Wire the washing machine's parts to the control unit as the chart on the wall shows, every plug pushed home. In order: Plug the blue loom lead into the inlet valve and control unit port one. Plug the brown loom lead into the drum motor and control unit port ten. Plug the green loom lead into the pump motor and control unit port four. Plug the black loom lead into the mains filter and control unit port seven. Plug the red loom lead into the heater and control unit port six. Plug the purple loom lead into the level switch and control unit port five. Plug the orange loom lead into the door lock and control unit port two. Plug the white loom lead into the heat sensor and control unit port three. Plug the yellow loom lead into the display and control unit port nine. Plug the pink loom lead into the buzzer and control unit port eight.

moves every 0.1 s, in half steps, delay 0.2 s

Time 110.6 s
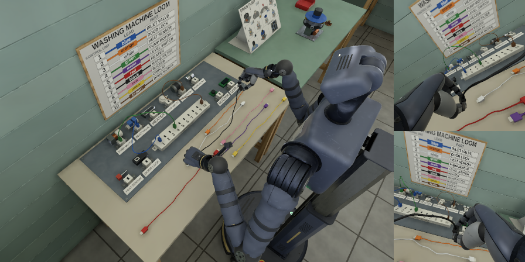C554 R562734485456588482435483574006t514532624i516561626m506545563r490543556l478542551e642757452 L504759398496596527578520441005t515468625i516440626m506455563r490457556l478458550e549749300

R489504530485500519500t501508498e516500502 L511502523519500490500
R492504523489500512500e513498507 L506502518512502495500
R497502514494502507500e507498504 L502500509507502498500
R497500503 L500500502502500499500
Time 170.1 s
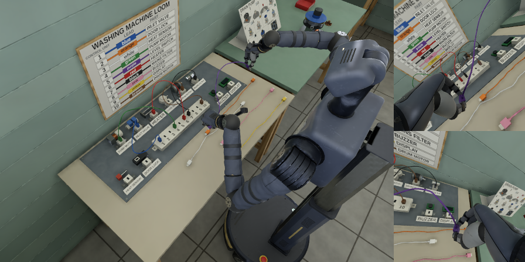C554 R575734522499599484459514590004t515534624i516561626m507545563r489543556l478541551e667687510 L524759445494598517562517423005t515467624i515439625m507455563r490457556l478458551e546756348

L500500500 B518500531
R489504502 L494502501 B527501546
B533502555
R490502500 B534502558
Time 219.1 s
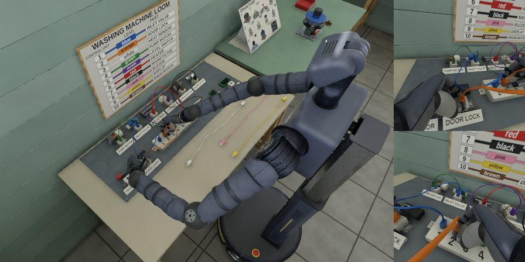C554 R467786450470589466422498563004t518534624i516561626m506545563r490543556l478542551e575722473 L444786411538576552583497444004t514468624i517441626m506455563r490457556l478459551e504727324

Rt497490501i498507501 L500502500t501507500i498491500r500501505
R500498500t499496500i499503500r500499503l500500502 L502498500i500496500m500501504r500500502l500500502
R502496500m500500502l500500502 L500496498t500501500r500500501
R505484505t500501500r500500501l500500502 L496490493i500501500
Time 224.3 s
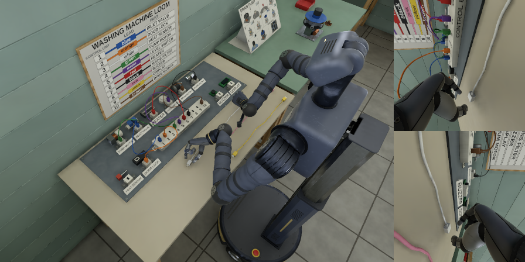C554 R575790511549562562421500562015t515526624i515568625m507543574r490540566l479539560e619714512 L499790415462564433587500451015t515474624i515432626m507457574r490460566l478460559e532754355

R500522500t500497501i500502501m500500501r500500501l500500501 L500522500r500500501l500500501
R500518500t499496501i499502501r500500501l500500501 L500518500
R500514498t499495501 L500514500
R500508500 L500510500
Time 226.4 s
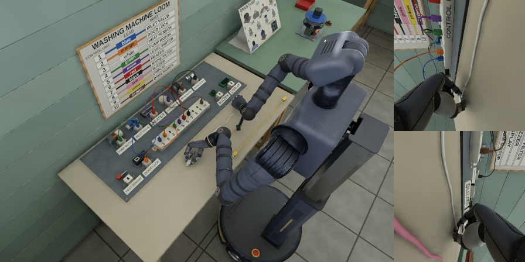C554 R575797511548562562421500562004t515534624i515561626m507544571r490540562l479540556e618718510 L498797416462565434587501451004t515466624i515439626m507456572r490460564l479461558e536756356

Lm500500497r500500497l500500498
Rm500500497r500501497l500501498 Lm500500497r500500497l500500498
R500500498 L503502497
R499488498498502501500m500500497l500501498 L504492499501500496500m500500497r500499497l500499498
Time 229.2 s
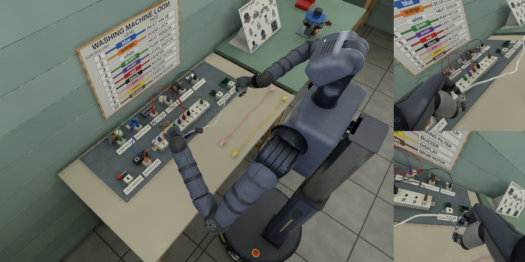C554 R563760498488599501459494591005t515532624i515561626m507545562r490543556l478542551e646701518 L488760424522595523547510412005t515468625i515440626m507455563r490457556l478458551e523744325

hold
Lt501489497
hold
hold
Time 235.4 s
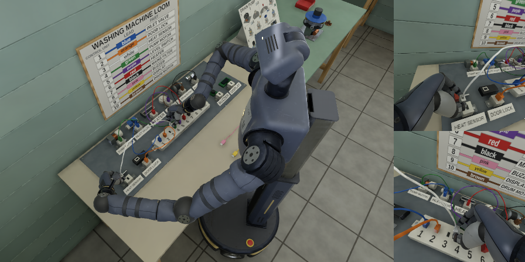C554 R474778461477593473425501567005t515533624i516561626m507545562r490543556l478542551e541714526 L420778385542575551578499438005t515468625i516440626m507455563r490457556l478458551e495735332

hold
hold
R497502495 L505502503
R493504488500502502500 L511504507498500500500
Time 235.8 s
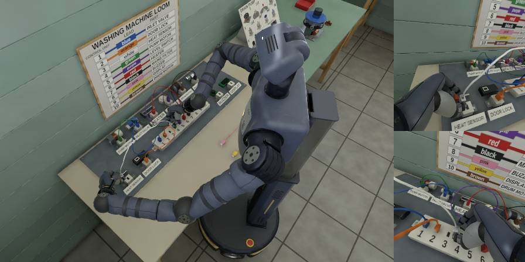C554 R474778461477593473425501567005t515533624i516561626m507545562r490543556l478542551e541714526 L420778385542575551578499438005t515468625i516440626m507455563r490457556l478458551e495735332

R490508483500504502500 L515508508
R488510483502504500500 L514510510
R490512483502504500500i501489497 L514514510498498500500
R491514487 L511514507
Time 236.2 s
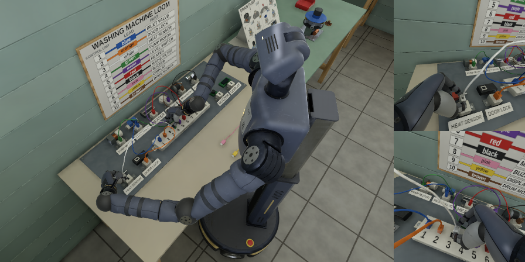C554 R473779458476593473427500568005t515533624i516561626m507545562r490543556l478542551e539716525 L423779386542576550578498438005t515468625i516440626m507455563r490457556l478458551e497737331

R495514495 L505512503
R499510498 L503510503
hold
hold
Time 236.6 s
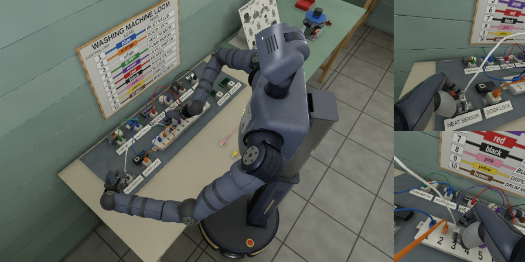C554 R471782456475593474428499569005t515533624i515561626m507545562r490543556l478542551e536719521 L424782387541576550579498438005t515468625i516440626m507455563r490457556l478458551e499739331

R500500498
hold
hold
hold
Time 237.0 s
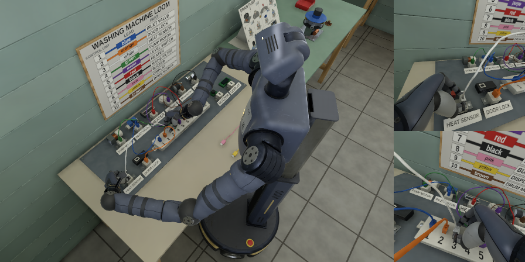C554 R471782456475593474428500569005t515533624i515561626m507545562r490543556l478542551e536719521 L425783388541576550579498438005t515468625i516440626m507455563r490457556l478458551e499739332

R500502502500498502500t501513496i502485495m500500501 L500502500t502485495i502515495
R500506502500496502500t502514496i503484495 L498504500498500500500
R500508502 L500506500i502516495
R500508500 L500508500
R501506502 L500510500
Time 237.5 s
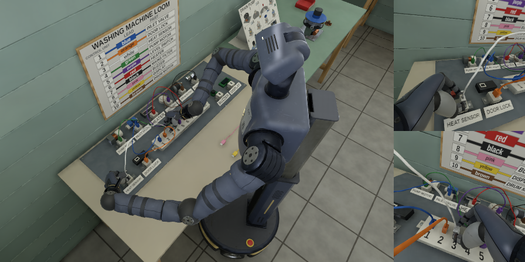C554 R471783456475593474426499568005t515533624i516560626m507545563r490543556l478542551e537719521 L424783388541576550579497438005t515468624i516440626m507455563r490457556l478458551e499739332

R505506505t501518494i502482493 L500508500
R507508506t501520493i503479491 Lt501482495i503519493
R509510506t502523492i504476490 L502510499t501480493i504522491
R508512508t502526490i505474488 L502512499t501477492i504525490
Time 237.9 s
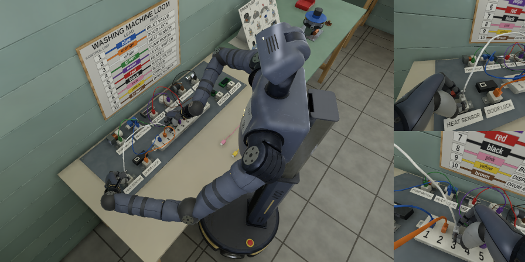C554 R471783457474593474426499568005t516532624i516560626m507545563r490543556l478542551e537719522 L424784388541576550579498438005t516467624i515440626m507455563r490457556l478458551e499739332

R508514508t502528489i505472487 L502514499t501475490i505527488
R509516506t503529488i506471486 L504514499t502472488i504529486
R507516506m500500499 L504514501t502470487i502530485
Rt502529488 Lt503471488
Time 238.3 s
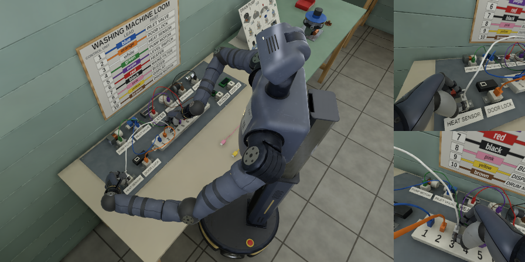C554 R472784457474593474426498568004t516533624i516559626m507545563r490543556l478542551e538719522 L424785387541576550579498439004t516467624i518440626m507455563r490457556l478458551e499739332

hold
R505514503 L502512499499502498500
hold
hold
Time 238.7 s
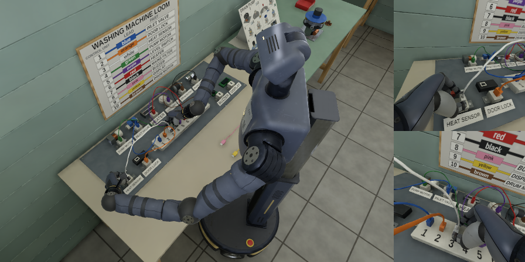C554 R472784458474593473426498567004t516533624i516559626m507545562r490543556l478542551e539719523 L425785388541576550579498438004t516467624i515440626m507455563r490457556l478458551e499739333

hold
hold
hold
hold
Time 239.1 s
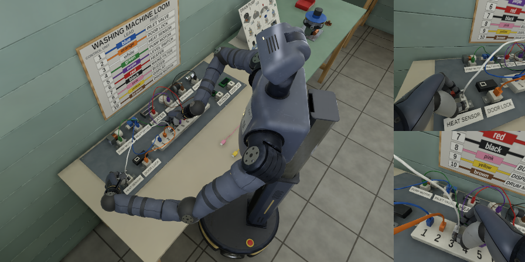C554 R472784458474593473426498567004t516533624i516559626m507545562r490543556l478542551e539719523 L424785388542576550578498438004t516467624i515440626m507455563r490457556l478458551e498739333

hold
R503514503501498496500 L504512499
R503514503503496495500
R501514502506496493500 L504516499t502471488
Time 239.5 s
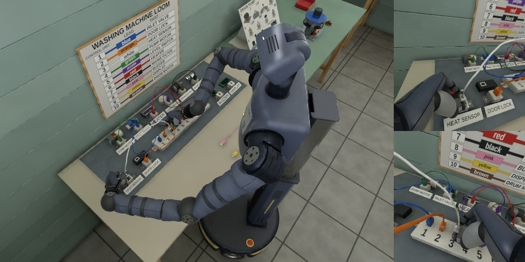C554 R472784458474593473426498567004t516533624i516559626m507545562r490543556l478542551e539719523 L424785388542576550578498438004t516467624i515440626m507455563r490457556l478458551e498739333

Re490496498 L507520498
R504516501503498497500 L507522498
R503520503 L507526498
R505524503501500496500 L507530498
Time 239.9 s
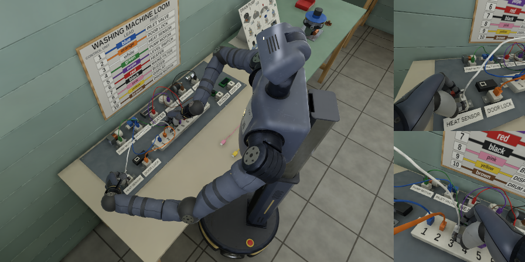C554 R472784458476594475424498565004t517533624i516559626m507545562r490543556l478542551e538718523 L425785388541576550578498438004t516467624i515440626m507455563r490457556l478458551e499739333

R505526503 L507530498
R507528504
R506528501
L507524498
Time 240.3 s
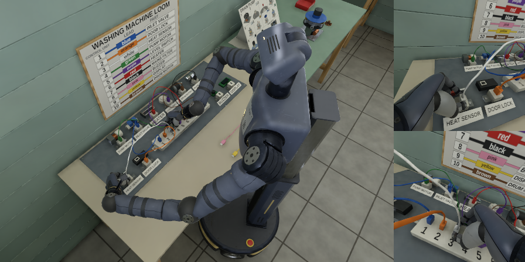C554 R472785458476594475424498565004t517533624i516559626m507545562r489543555l478542551e538718522 L425787388541576551578499438004t516467624i516440626m507455563r490457556l478458551e499739333

R505524503
L507524498497500497500
hold
hold
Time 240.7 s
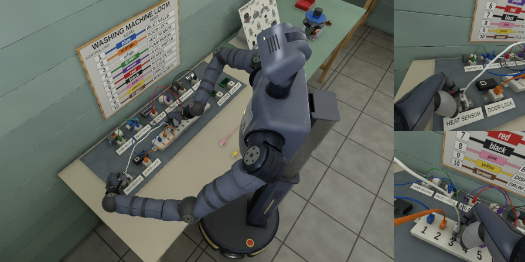C554 R472786458476594475424498565004t517533624i516559626m507545562r489543555l478542551e538719522 L425787388541576551578499438004t516467624i516440626m507455563r490457556l478458551e499739333

R503518503t501526490i505474488m500500501r500499501l500500501 L504518499t501485495i503516494
R501510502500500498500t499513496i502487495m500500502r500499502l501498503 L502510499499500498500t500499500i500501500
R501506502500500500500t498498499i500503499m499499507r501497507l501497505 L502506499t500502500i500499500
R500504502t498493500i499508500m499499510r500498510l501498507 L500502500500500500500t500503500i499498500
Rt498492500i500509500r500499510l501499507 Lt499504500i499498499
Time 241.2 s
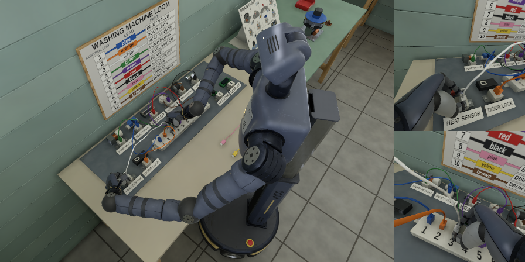C554 R472786458476594475424498565004t517533624i516560626m507545563r490543556l478541552e538718522 L425787387541576551579498438005t516467625i516439626m507455563r490457556l478458551e499739333

R500502500t498493500m500500505r500500508 Lt500507500i499493499m500500502r500501502l500501501
R499502498498500501500t500498500i500502500l500500503 Lt500505500i500493499m500502506r500504504l500500503
R498502500r500500505 L498498500t500503500i500496500m500501504r500501505l500501504
R501492504 L493490494m499501506r500501503
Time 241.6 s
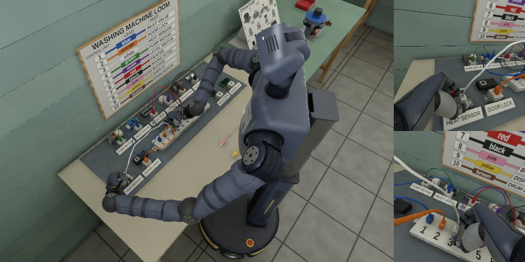C554 R473785458476594476424498565016t515525624i516569625m506544573r490540565l479539560e538718522 L425787387541576550579499438012t515472625i515435626m507455563r490457556l478459551e499740333

R506474508 L487478487i500501500m499500506r500499504l501502505
R513448515e511470521 L477460474l501502503
R518428519500500500500r499500500l500500499e515456530 L470446462r500499503l501501503
R524416520502500499500r500501497e516454528 L467436457498500501500m500500502r500500502
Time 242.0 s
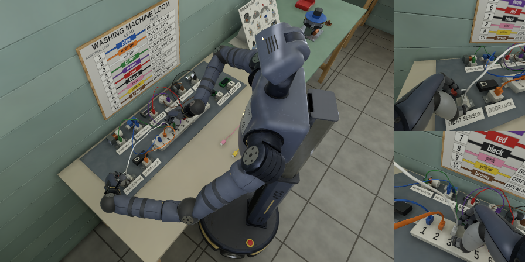C554 R473782459476594475424498565016t515525624i515569626m506543574r490540569l479539561e539717524 L424784386541576551579498438016t515475625i515430626m506457571r490459561l478460556e498739332

R527414515505500495500e511460523 L468434453495500505500
R533426502508500492500r500500498e495470511 L479436450490500508500r500501501
R534442486513498489500 L495440445485500511500r500501501
R535464467515498487500 L522452442482500514500
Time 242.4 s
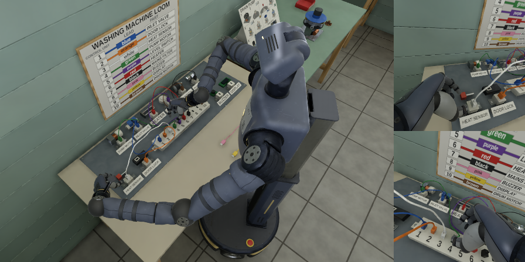C554 R478765463477595477424497565016t515525624i515569626m506543574r490541567l479539560e542708530 L417771377540577549579499438016t515475625i515431626m506457574r490459565l479461559e493732328

R531484456515500487500 L548464439480500514500
R525494463515500487500 L567480454480500514500
R520498484515498487500 L579490480480502516500
R516500520515498487500 L583498516480502516500
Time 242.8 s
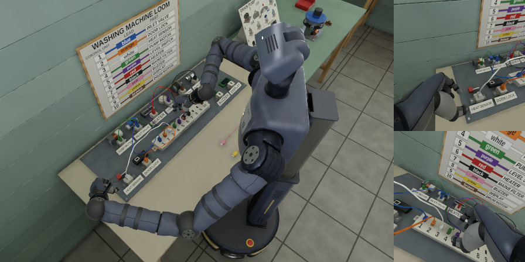C554 R486756458485598486423497564016t515525624i515569626m506543574r490540567l478539560e534708526 L420760364531587538579498439016t515475625i515431626m506457574r490460566l479461559e499732315

R512502554515500487500e517474523 L579498546480500514500
R510502579513500487500e540462538 L572498569480500514500
R509502589513500487500e555460546 L565498580480502514500
R513500592515500487500 L560500582482502514500
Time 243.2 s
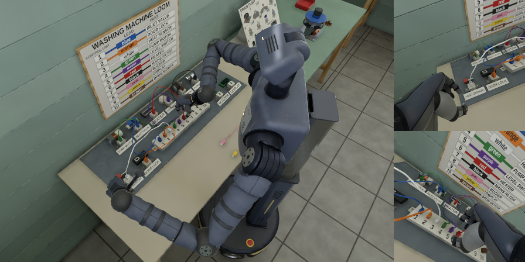C554 R490756461495600498423497563016t515525624i515569626m506543574r490540567l478539560e531707525 L437759365521595524579498439016t515475625i515431626m506457574r490460566l479461559e513737305

R517500591515498489500 L559500580482500514500
R522500588513498489500 L555500577482500514500
R526500580513500489500 L551498572482500514500
R520500560510500492500 L538500555487500511500
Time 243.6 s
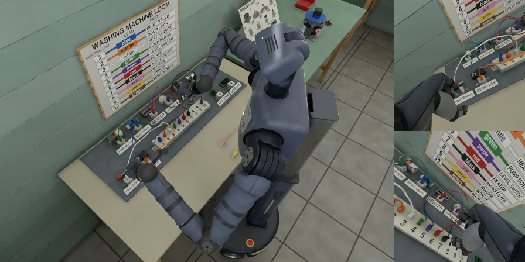C554 R493756482504600509422498563016t515525624i515569626m506543574r490540567l478539560e545698534 L450759382510599510579498439016t515475625i515431626m506457574r490460566l479461559e516741309

R513502538507500496500 L525500535492500506500
R506500518 L511500515
hold
hold
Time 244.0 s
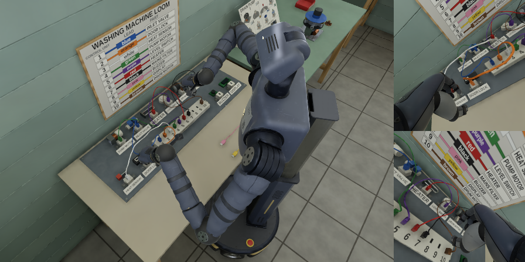C554 R498756496510598516422498562016t515525624i515569626m506543574r490540567l478539560e556694539 L459759394501600500580499440016t515475625i515431626m506457574r490460566l479461559e514745317

hold
hold
B495500499
B486500498
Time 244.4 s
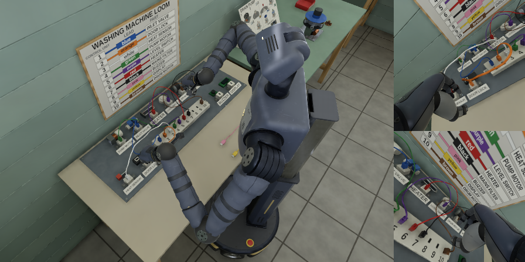C554 R498756496510598517422498562016t515525624i515569626m506543574r490540567l478539560e557693539 L459759394501600499580499439016t515475625i515431626m506457574r490460566l479461559e514745317

B475500496
B466500494
L508496500 B457500492
B450501491
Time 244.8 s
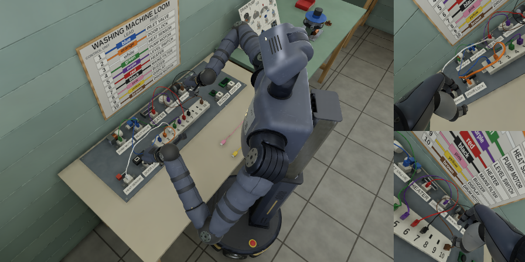C554 R503757495511598517422498562016t515525624i515569626m506543574r490540567l478539560e562693538 L464760394502600499580498439016t515475625i515431626m506457574r490460566l479461559e520745316

B443501491
B438501493
B435501494
B433501493
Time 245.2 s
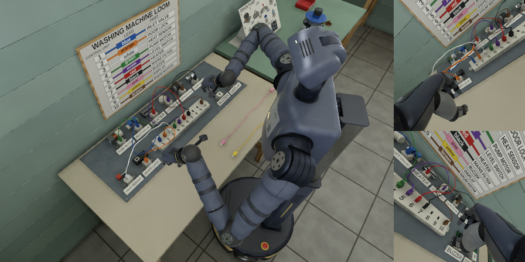C554 R527756493511598516423498564016t515525624i515569626m506543574r490540567l478539560e587693534 L485759393502600499578498437016t515475625i515431626m506457574r490460566l479461559e539745314

B433501493
B434501493
B437500494
B441500494
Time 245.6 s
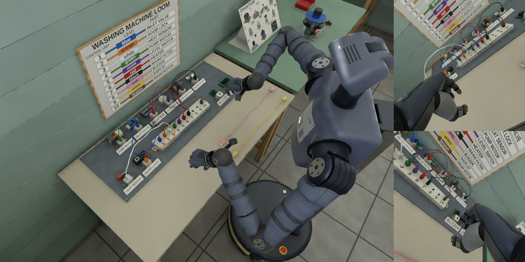C554 R558756489511598516425498566016t515525624i515569626m506543574r490540567l478539560e618693528 L514759389501600499577499436016t515475625i515431626m506457574r490460566l479461559e565745309

B447500493
B454500494
L498502501498500500500 B463500496
L496502501 B472500496
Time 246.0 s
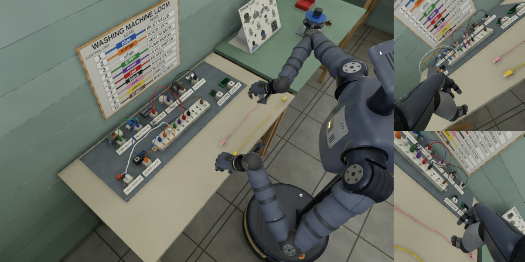C554 R585756484511598516426497567016t515525624i515569626m506543574r490540567l478539560e646693523 L540759385501600499575499434016t515475625i515431626m506457574r490460566l479461559e589745305

B481500497
B491500499
hold
hold
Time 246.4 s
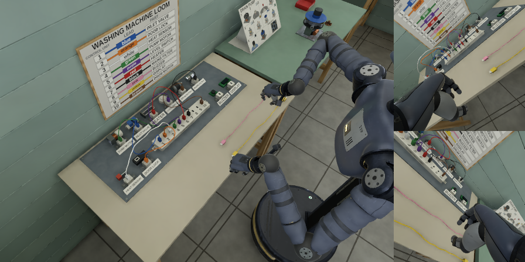C554 R599756482511598516427497568016t515525624i515569626m506543574r490540567l478539560e661693520 L552759383501600499575498433016t515475625i515431626m506457574r490460566l479461559e601745303

hold
hold
hold
hold
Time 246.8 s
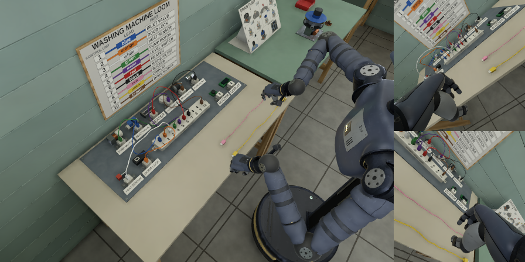C554 R599756482512598516427498568016t515525624i515569626m506543574r490540567l478539560e661693520 L552759384501600499575498433016t515475625i515431626m506457574r490460566l479461559e601745303

hold
hold
Re506512499
Re514530495
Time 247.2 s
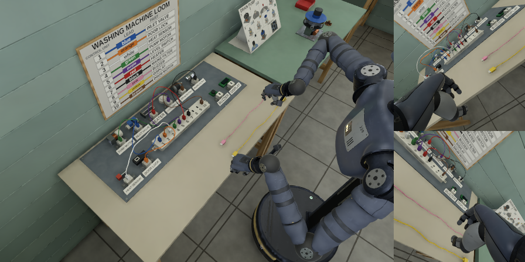C554 R599756482511598516427498568016t515525624i515569626m506543574r490540567l478539560e661693519 L552759383501600499575498433016t515475625i515431626m506457574r490460566l479461559e601745302

Re516536494
Re516536492
Re516536492
Re517540490
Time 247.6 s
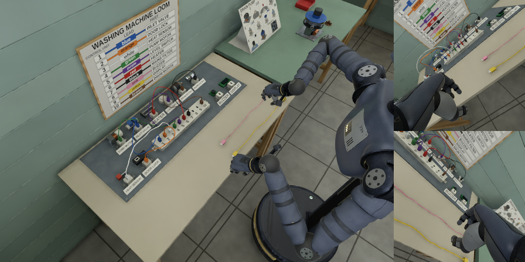C554 R599756482512598516427498568016t515525624i515569626m506543574r490540567l478539560e663698519 L552759383501600499575498433016t515475625i515431626m506457574r490460566l479461559e601745302

Re518544486
Re518546484
Re517548481
Re518552478
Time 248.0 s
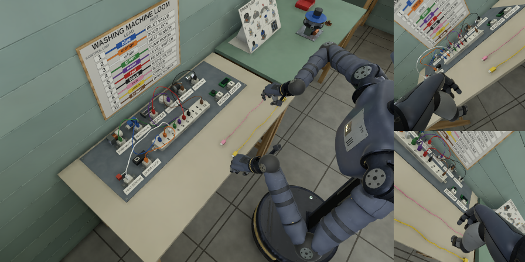C554 R599756482512598516427498568016t515525624i515569626m506543574r490540567l478539560e667707516 L552759383501600499575498433016t515475625i515431626m506457574r490460566l479461559e601745302

Re519554474
Re518558467
Re518562461
Re517566455
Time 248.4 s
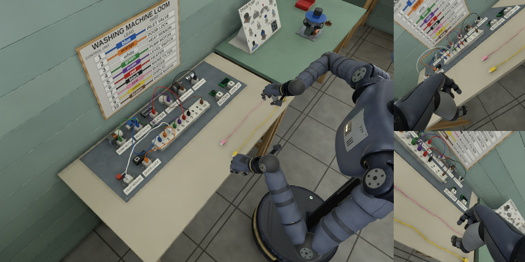C554 R599756482512598515427498568016t515525624i515569626m506543574r490540567l478539560e671718512 L552759383501600499575498433016t515475625i515431626m506457574r490460566l479461559e601745302

Re517566448
Re514566442
Re511566437
Re507564430
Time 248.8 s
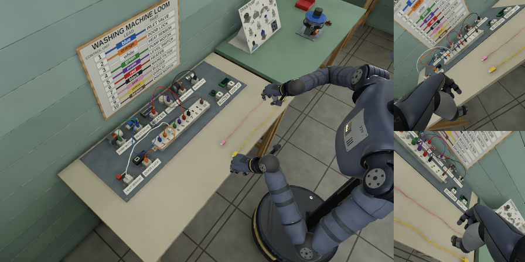C554 R599756482512598515427498568016t515525624i515569626m506543574r490540567l478539560e675732502 L552759383501600499575498433016t515475625i515431626m506457574r490460566l479461559e601745302

Re504560425
Re501556420
Re497550419
Re497530446
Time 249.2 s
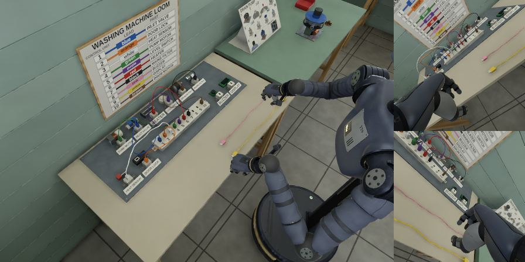C554 R599756482512598515427498568016t515525624i515569626m506543574r490540567l478539560e677746487 L552759383501600499575498433016t515475625i515431626m506457574r490460566l479461559e601745302

hold
hold
R501500502 L501500502
R509500513502500499500 L503500513497500503500
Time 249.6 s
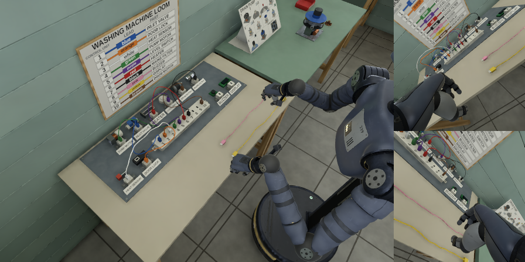C554 R599756481512598516427498568016t515525624i515569626m506543574r490540567l478539560e677753475 L552759383501600499575498433016t515475625i515431626m506457574r490460566l479461559e601745302

R519502525505500495500 L506500528492500506500
R532506545511500490500 L508504551487500511500
R545512562513498487500 L510506570484500517500
R553516568516498485500 L511508581479500518500
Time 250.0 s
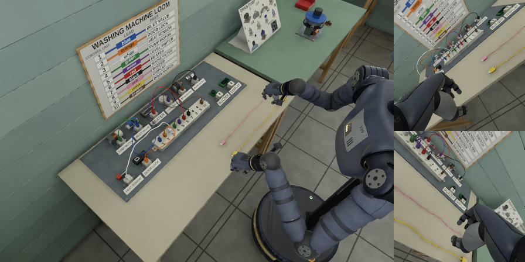C554 R601756484513598518427498568016t515525624i515569626m506543574r490540567l478539560e679752477 L553759386499600496575498433016t515475625i515431626m506457574r490460566l479461559e600745306

R560518568516500485500 L511512581479500520500
R565522563516500483500 L512518577478500522500
R569526556518498484500 L512522571478500522500
R563532552519498482500 L511526566476500523500
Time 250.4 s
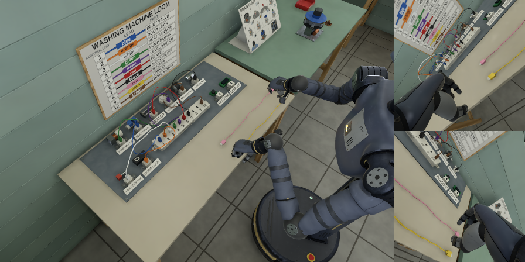C554 R613759499523593528426498567016t515525624i515569626m506543574r490540567l478539560e693745483 L554761402486597482575498434016t515475625i515431626m506457574r490460566l479461559e595746323

R558536551519498482500 L511532564476500523500
R548542547521498482500e544468506 L509540558476500523500
R540548538521498482500e527476507 L508546551476500523500e505490565
R531554532521500480500 L508552543475500525500e496480561
